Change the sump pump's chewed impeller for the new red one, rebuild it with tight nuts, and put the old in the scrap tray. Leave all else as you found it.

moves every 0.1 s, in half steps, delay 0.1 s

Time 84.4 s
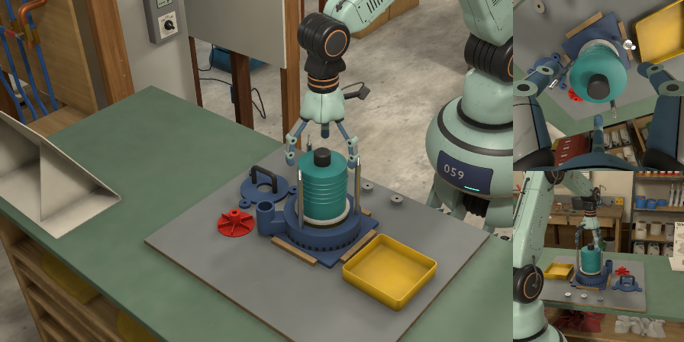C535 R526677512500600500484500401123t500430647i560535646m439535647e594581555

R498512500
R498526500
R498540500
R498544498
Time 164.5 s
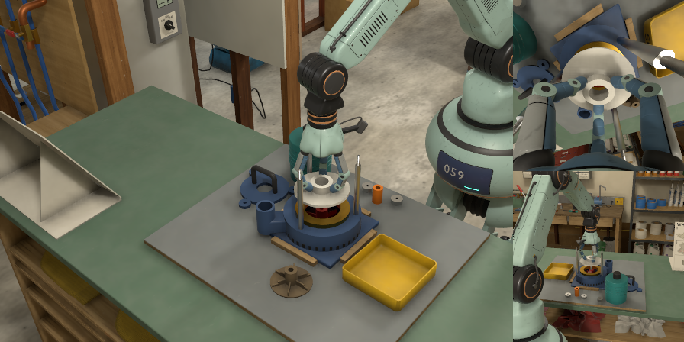C535 R526699512500600500483500401040t500473646i525514646m476514646e588586550

R502526500
hold
Ri484492493m515491493
R500498500
hold
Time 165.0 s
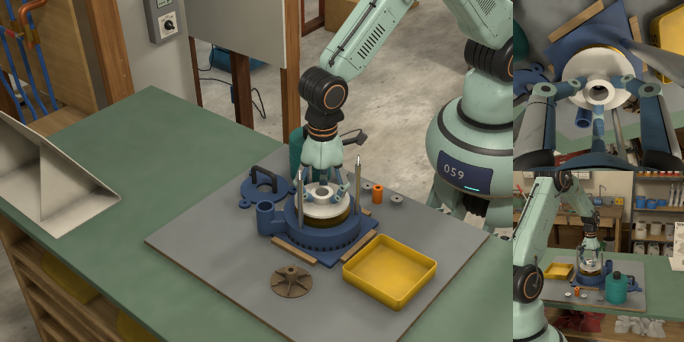C535 R526704512500600500483500401040t500473646i525514646m475514646e585589549

hold
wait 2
R500502500
R500506500
R500510502
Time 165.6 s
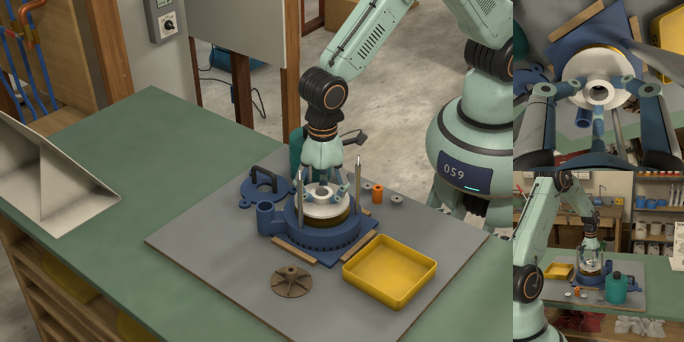C535 R526705512500600500483500401040t500473646i524514646m475514646e585589549

R500512502
R500512500
R500510500
R500510500
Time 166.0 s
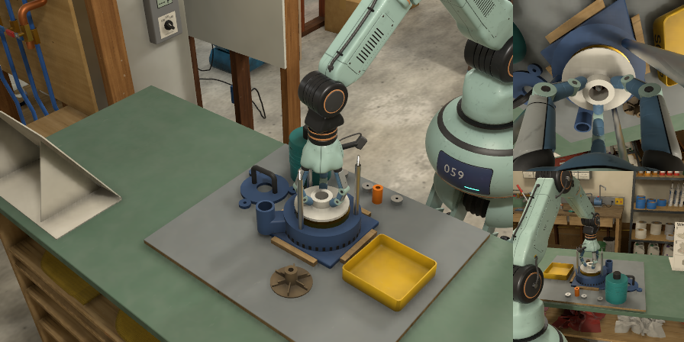C535 R526707512500600500483500401040t500473646i524514646m475514646e584590548

R500510500
R502510500
R502508500
R500500500
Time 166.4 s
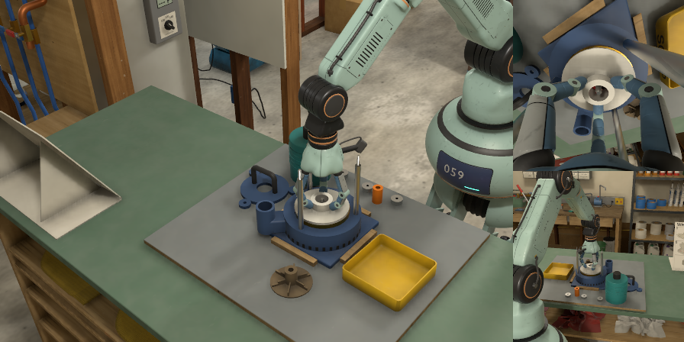C535 R526709512500600500483500401040t500473646i524514646m475514646e583591548

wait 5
Rt500510497i487493495m514492495
Rt500504499i494497498m506497498
Rt500499500i501500500m499500500
Rt500498500i502501500m498501500
Rt500496500i504502500m496502500
Rt500491500i507504500m493504500
Rt500491500i507504500m493505500
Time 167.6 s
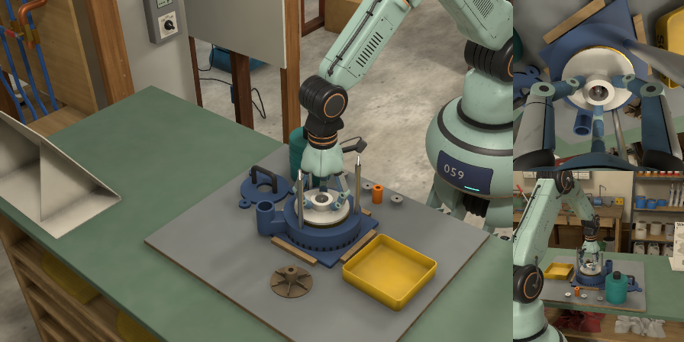C535 R526709512500600500483500401047t500469646i527516646m472515646e583591548

Rt500494500m496503500
hold
R500486500
R500466500
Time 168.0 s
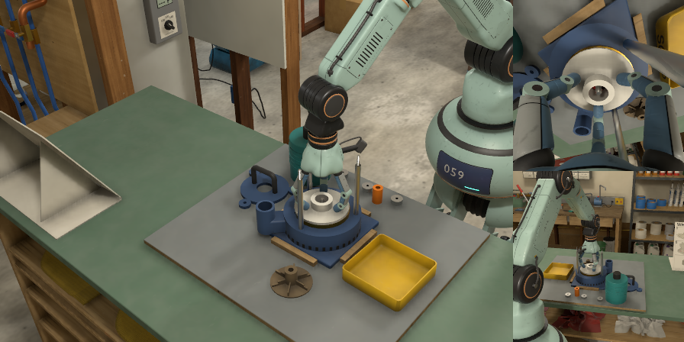C535 R526709512500600500483500401060t500462646i533519646m467519646e583591548

R500438500
R500416500t500501500i499499500m501499500
R500400500t500508501i494496501m506497501
R502394502t500504499i495497499m505497499
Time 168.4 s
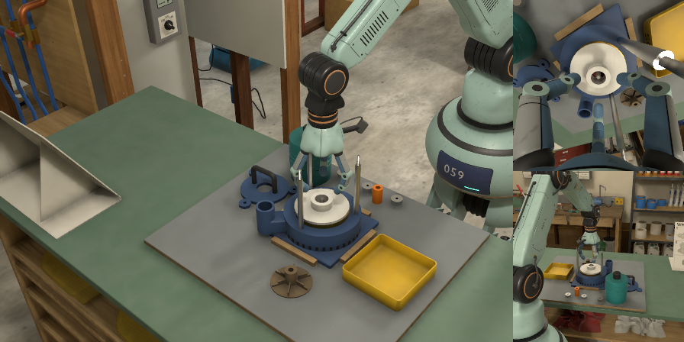C535 R526694512500600500483500401060t500462646i533519646m467519646e588586551

R500394500t500504500i496498500m504498500
R502402500t500505500i496498500m504498500
R512414508t500503501
R526434518t500504500i497498500m503498500
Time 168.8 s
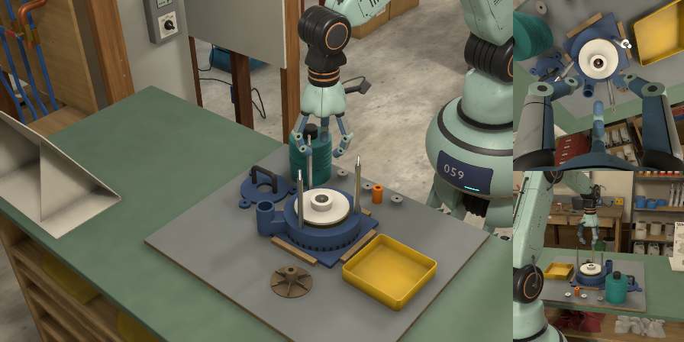C535 R526672512500600500483500401047t500469646i528516646m472516646e595580555

R550456532t500503499i496498499m504498499
R572480545t500501500i499499500m501500500
R584502553t500503499i496498499m504498499
R586524555t500507498i491494497m509495497
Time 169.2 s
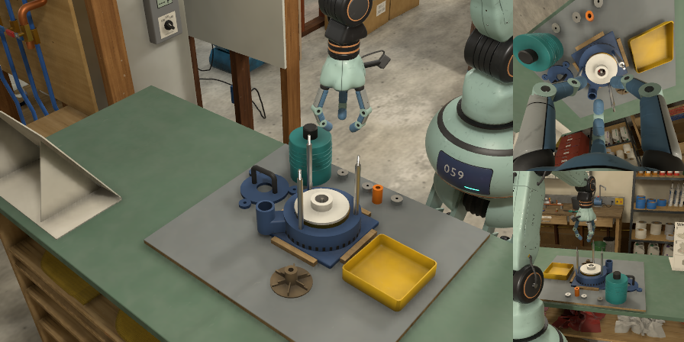C535 R538664520499600500483500401040t500472646i525514646m476514646e607573562

R578544551t500501500i499499500m501499500
R572560547t500498501i502501501m498501501
R560576539
R546588528
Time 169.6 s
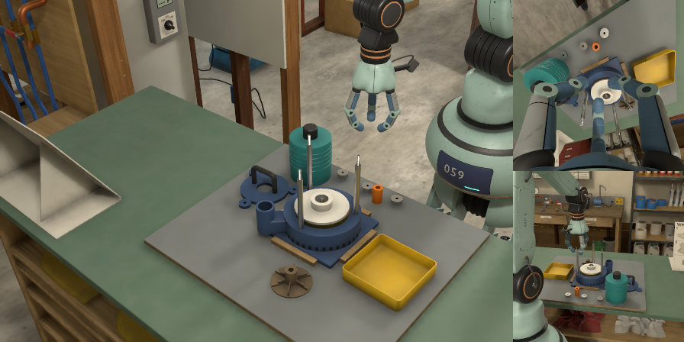C535 R556677532500600500483500401037t500473646i523513646m477513646e620569570

R528598518
R514604510
R504598504
R500590500
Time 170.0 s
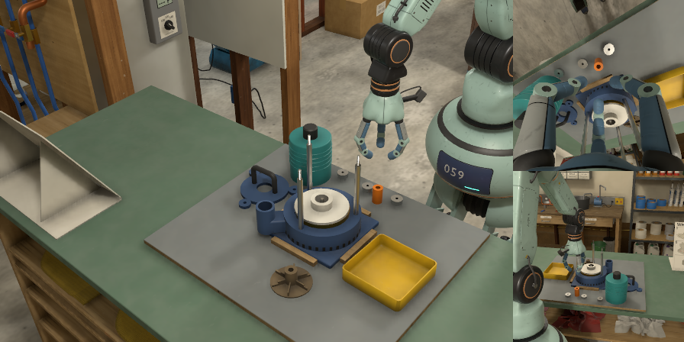C535 R560696535500600500483500401039t500472646i524514646m476514646e614570567

R500568500
R500544500
R502522500
hold
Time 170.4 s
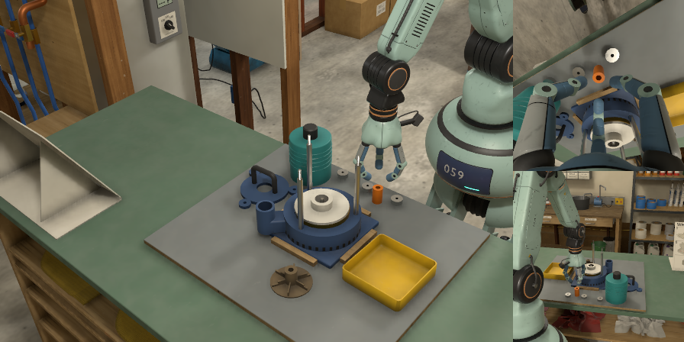C535 R561709535500600500483500401039t500472646i524514646m476514646e604575560

R500500500
hold
hold
R498512500
R496528500
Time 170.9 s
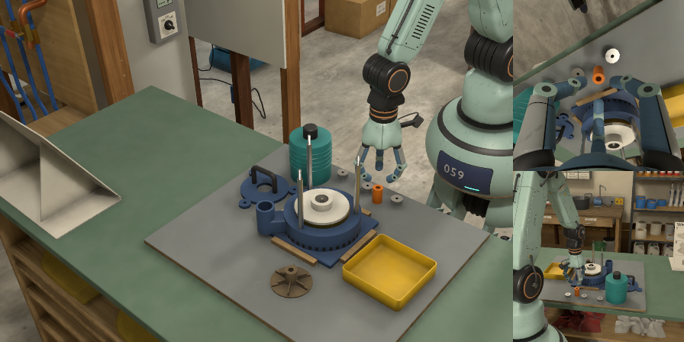C535 R561710535500600500483500401039t500472646i524514646m476514646e603576560

R498540498
R500542498
R500534500
R500522500
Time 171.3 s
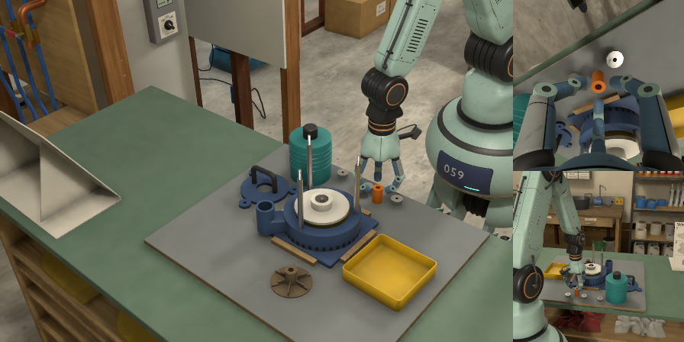C535 R560718535500600500483500401039t500472646i524514646m476514646e597579556

R500510500
hold
hold
Rt500506500i495497500m504497500
Rt500512500i490494500m510494500
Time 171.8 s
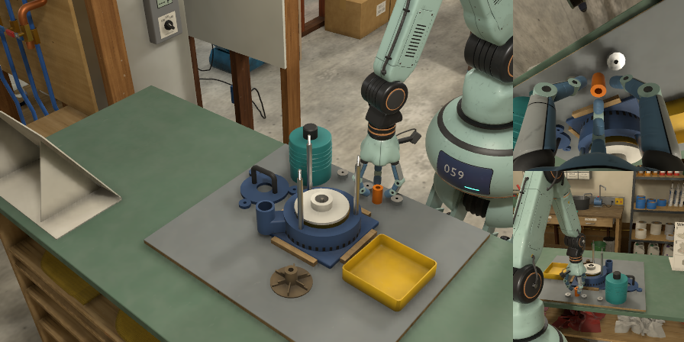C535 R560720535500600500483500401039t500472646i524514646m476514646e595580555

hold
Rt500502499i497499499m503499499
Rt500505498i493496497m507496497
Rt500509496i488493494m511494494
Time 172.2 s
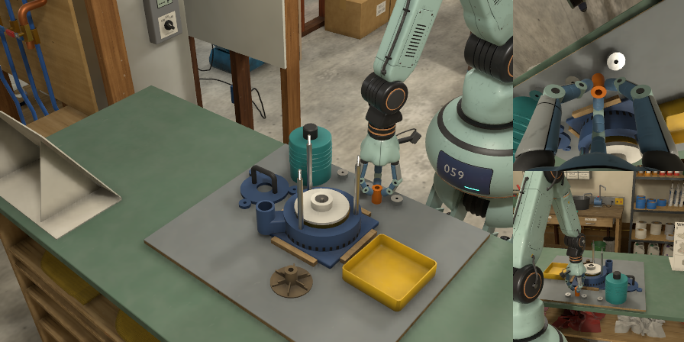C535 R560720535500600500483500401022t500481646i517510646m483510646e595580555

Rt500511495i486492493m513492493
Rt500510496i488493494m512493494
R500498500
R500480500
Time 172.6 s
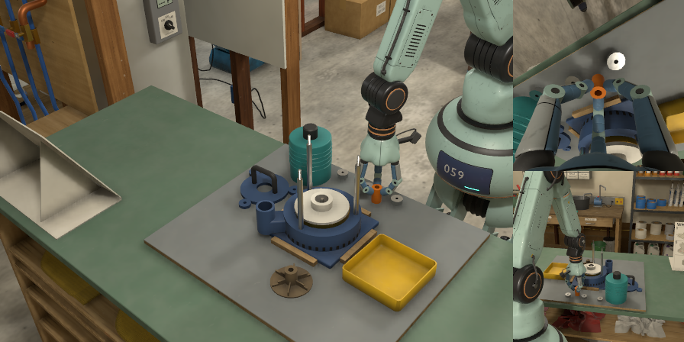C535 R560720535500600500483500401018t500483646i514508646m485509645e595580555

R500456500
R500428502
R500406500
R498394498
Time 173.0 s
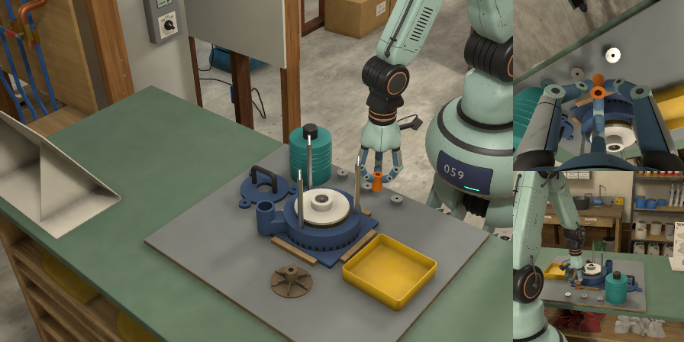C535 R560708535500600500483500401018t500483646i514508646m485509645e602576559

R494392496
R486392492
R478394486
R468396480
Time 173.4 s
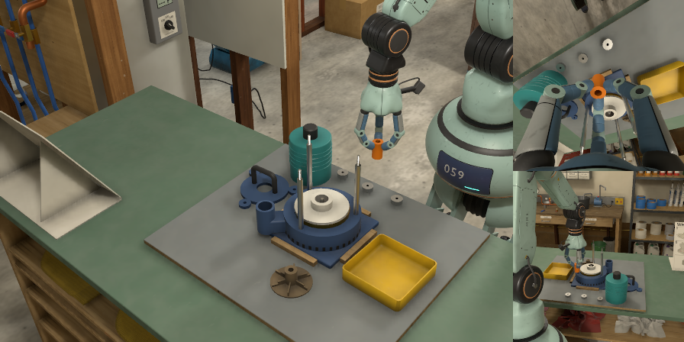C535 R558685534500600500483500401018t500483646i514508646m485509645e617569568

R458402472
R444414464
R430430455
R418450447500498500500
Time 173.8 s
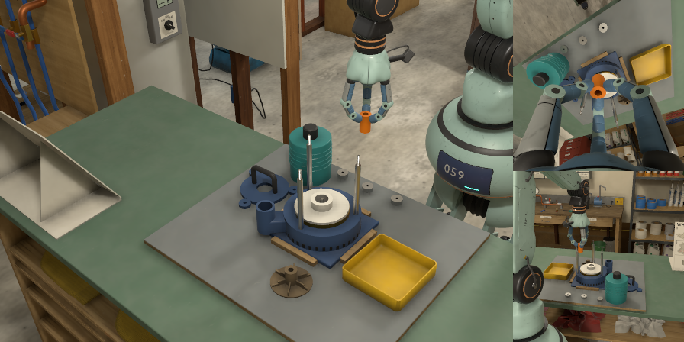C535 R546663526500600500483500401018t500483646i514508646m485509645e616570568

R413470443
R416498445
R424524451
R450548468
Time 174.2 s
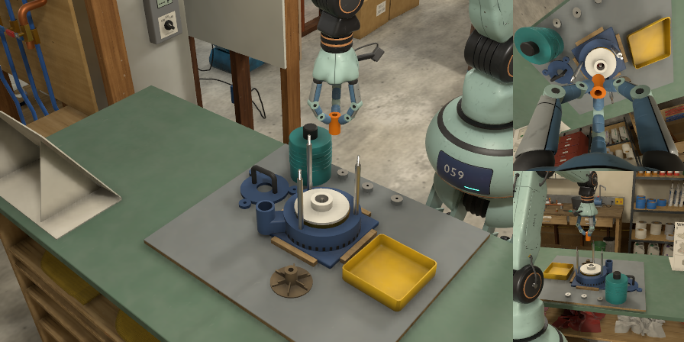C535 R531660515500600500484500401018t500483646i514508646m485509645e604575561

R476566484
R494584496
R500600500
R500602500
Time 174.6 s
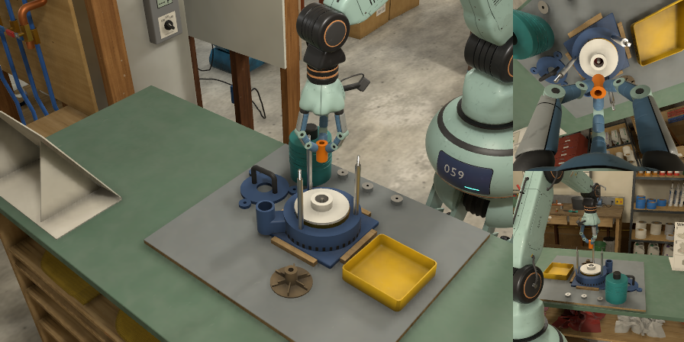C535 R526678512500600500484500401018t500483646i514508646m485509645e594581554

R500592500
R500566500
R500538500
R500518500
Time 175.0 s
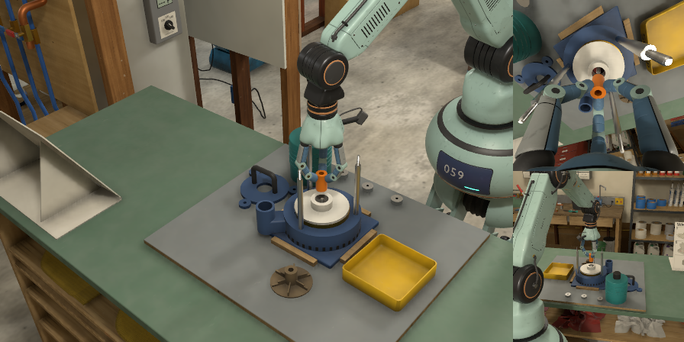C535 R526693512500600500484500401018t500483646i514508646m485509645e589585551

hold
hold
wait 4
R502502500
R502508500
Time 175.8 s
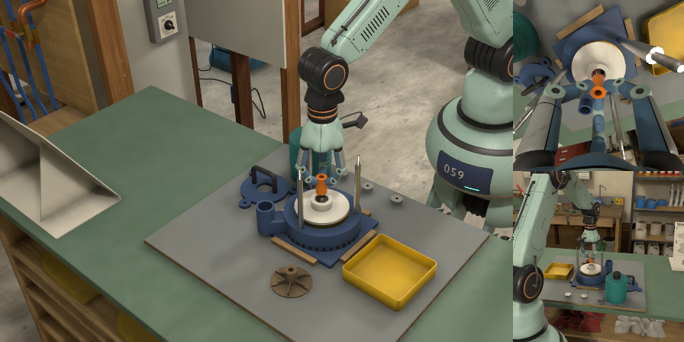C535 R526694512500600500484500401018t500483646i514508646m485509645e589585551

R502510500
R502512500
R502512500
R500512500
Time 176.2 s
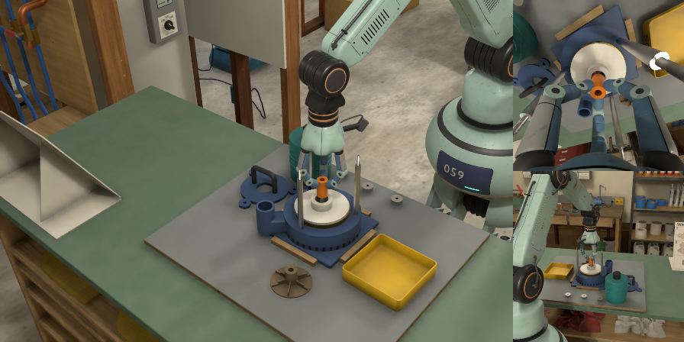C535 R526696512500600500484500401018t500483646i514508646m485509645e588586551

R500510500
R500510500
R500510500
R500512500
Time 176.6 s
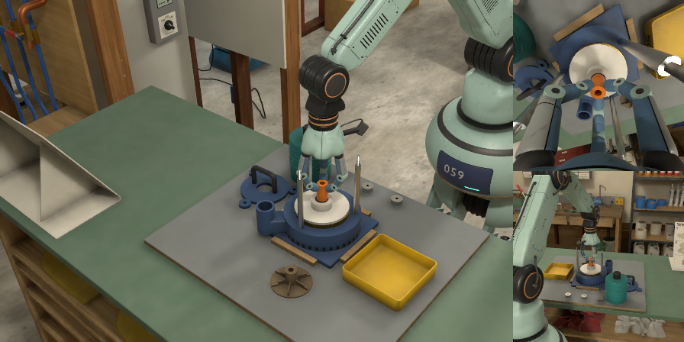C535 R526699512500600500484500401018t500483646i514508646m485509645e587587550

R500510500
R500510500
R500510500
R500510500
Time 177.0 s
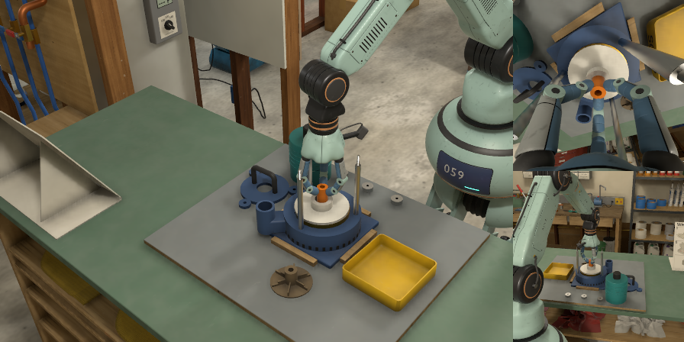C535 R526701512500600500484500401018t500483646i514508646m485509645e587587550

R500510500
R500512500
R500512500
R500510500
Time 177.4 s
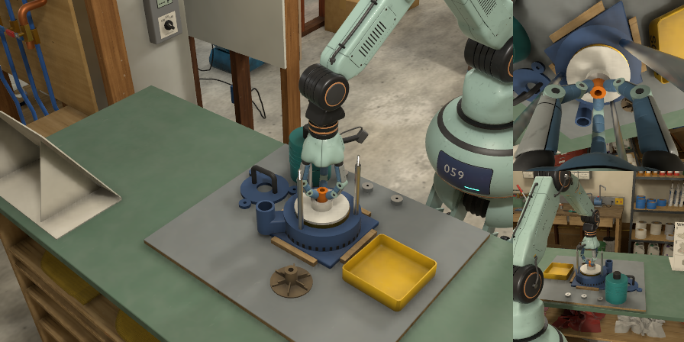C535 R526704512500600500484500401018t500483646i514508646m485509645e585588549

R500510500
R500510500
R500508500
R500500500
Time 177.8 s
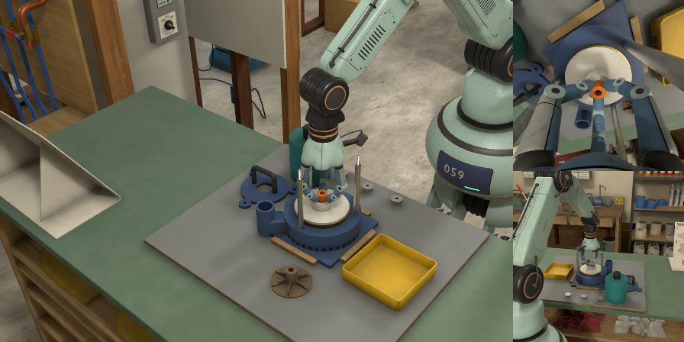C535 R526705512500600500484500401018t500484646i514509646m485509645e585589549

hold
hold
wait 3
Rt500506497i493496497m507496497
Rt500501500i499499500m501499500
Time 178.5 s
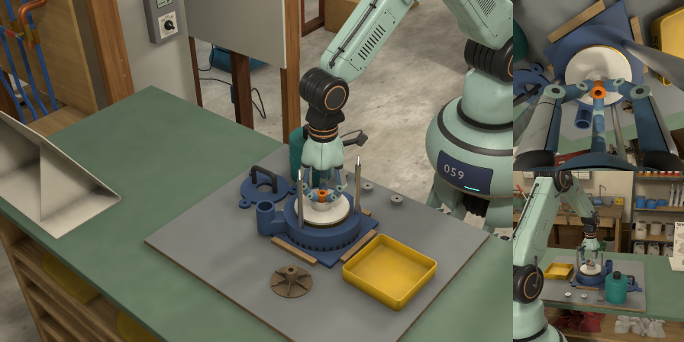C535 R526705512500600500484500401018t500483646i514509646m485509645e585589549

Rt500498500i501501500m499501500
Rt500496500i503502500m497502500
Rt500492500i506503500m494503500
Rt500491500i508504500m493504500
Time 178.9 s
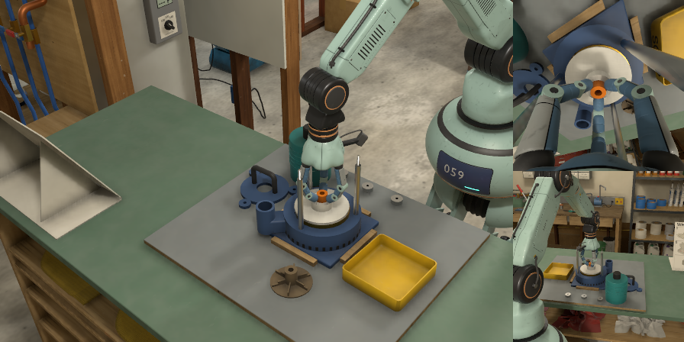C535 R526705512500600500484500401023t500481646i516510646m483510646e585589549

Rt500491501m495503501
Rt500497501i506503501
R500492500i503501501
R500474500i500500501
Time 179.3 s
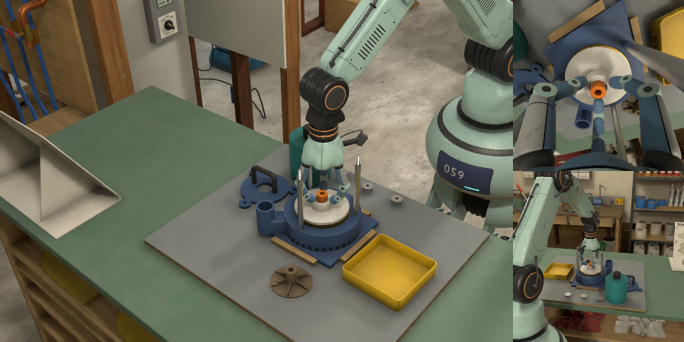C535 R526705512500600500484500401038t500472647i524514646m478513646e585589549

R500450500t500501500
R500424500
R500406500t500491500i507504500m492505500
R500398500t500479500i518510500m481511500
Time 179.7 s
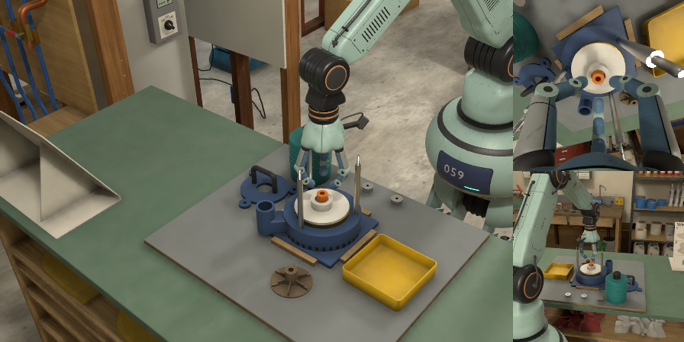C535 R526692512500600500484500401037t500473647i524513647m477513647e589585551

R500396502t500468500i527516500m472516500
R500402506t500465499i532518499m468518499
R500414518t500475499i523514499m477513499
R500434542
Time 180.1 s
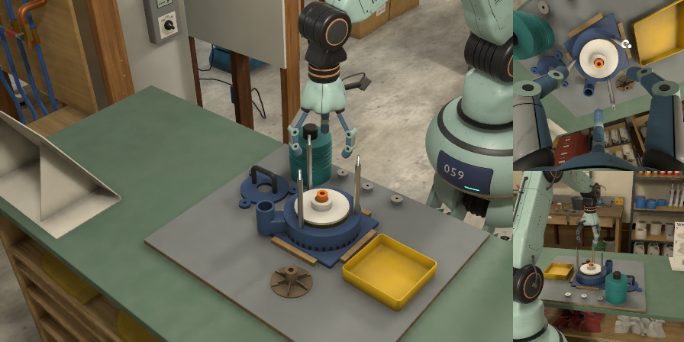C535 R526668514500600500484500401113t500434647i556532647m444532647e597578557

R497456568
R495482590
R495502602
R495518604
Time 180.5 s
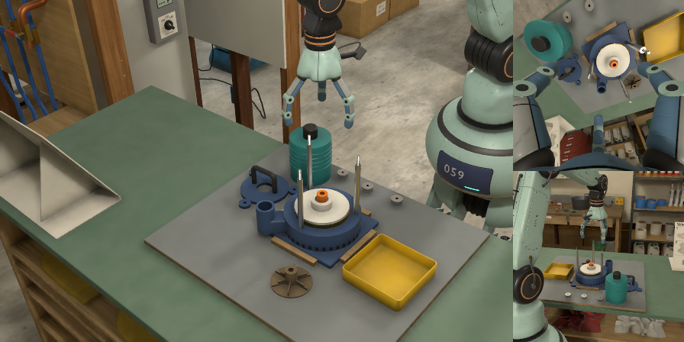C535 R525662529500600499484499401123t500430647i560535647m440535646e601575563

R497532602502502500500
R497544596
R495554592
R495564584
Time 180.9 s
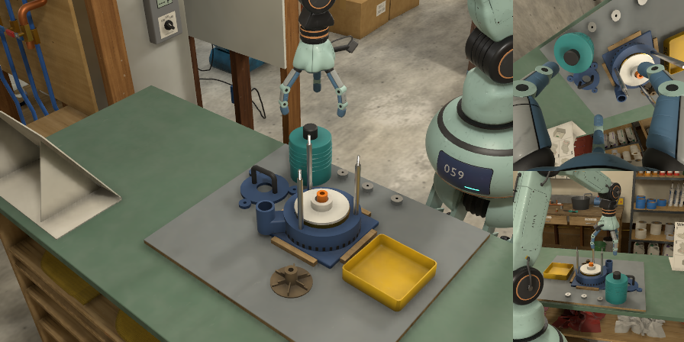C535 R524670551500600499483499401123t500430646i560535647m440535646e603573569

R497572570
R500578550
R500572530
R498552514
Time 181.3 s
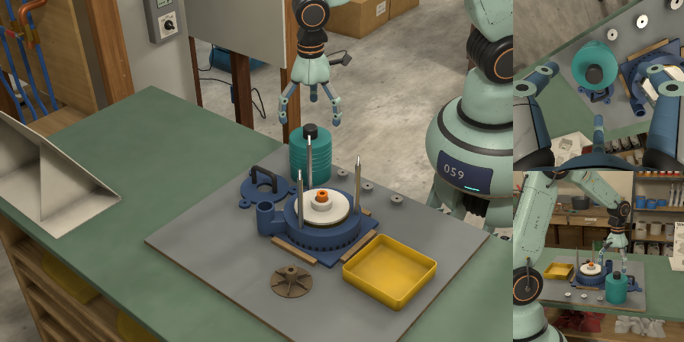C535 R524687565500600500483500401123t500430646i560535647m440535646e596576572

R500530504
R500512500
hold
R500500498
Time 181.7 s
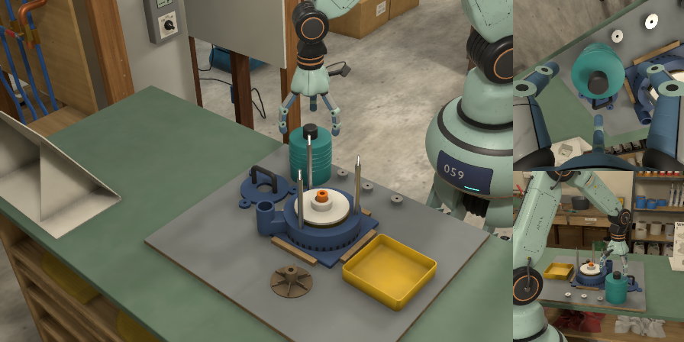C535 R524692565500600500483500401123t500430646i560535647m440535646e594577572

hold
R500500500
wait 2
R498516500
R498534500
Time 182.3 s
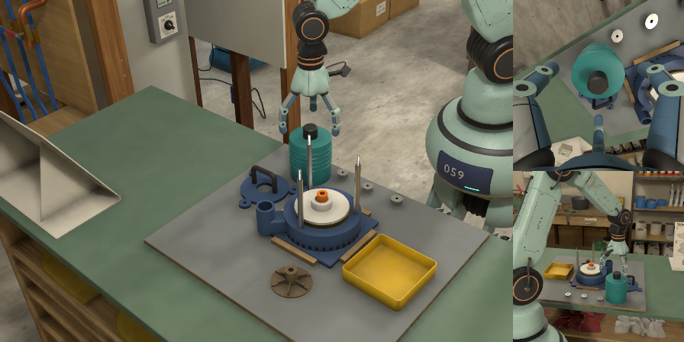C535 R524692565500600500483500401123t500430646i560535647m440535646e594577572

R498550500
R498556500
R500548502
R502530502
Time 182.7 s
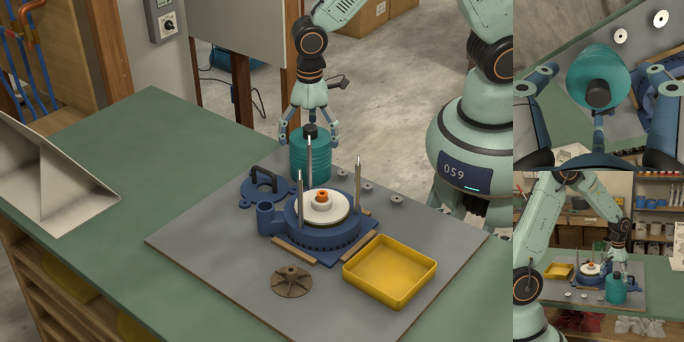C535 R523703565500600500483500401123t500430646i560535647m440535646e587581571

R502514500
hold
hold
hold
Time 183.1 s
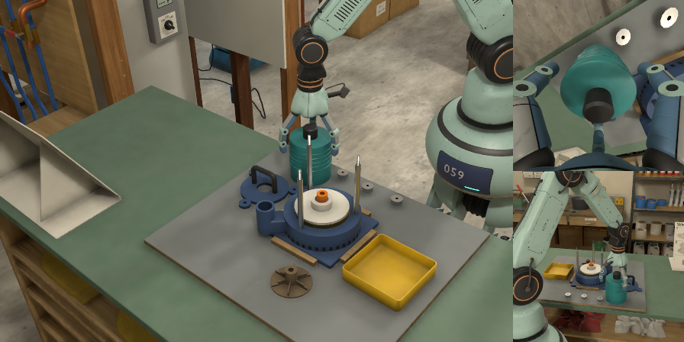C535 R523705565500600500483500401123t500430646i560535647m440535646e586582571

Rt500513500i490494500m511494500
hold
Rt500512500i490494500m511494500
Rt500505500i491495500m504497500
Rt500492500i496497500m504497500
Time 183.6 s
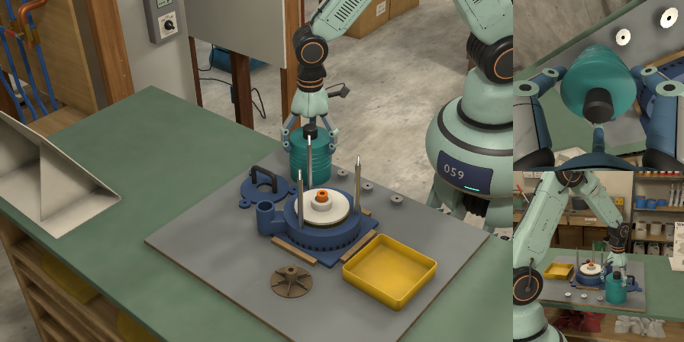C535 R524705565500600500483500401100t500442647i550529647m450529646e586582571

Rt500500501i490494500m511493500
Rt500521499i466480493m535480493
Rt500543492i447470478m553470478
Rt500545489i443468472m557468471
hold
